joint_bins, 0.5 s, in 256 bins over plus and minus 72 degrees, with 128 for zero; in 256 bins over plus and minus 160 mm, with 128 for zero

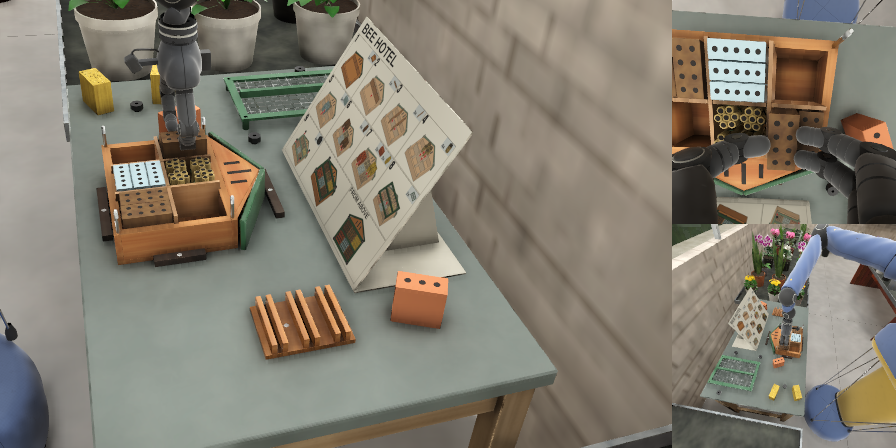R joints 90 54 -119 119 -65 -13 70, 587 -327 101, -1 1 -100, 15 99 0, 28, tips 0 -27 159, 15 23 161, -15 23 161. Torso joints 908. Base. Camera 281 -1409 754, 40 69 -60, 89 -45 7

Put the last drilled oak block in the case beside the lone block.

126 128 128 127 130 127 127 23 128 128 128 128 128 128 128 128 128 128 128 128 128
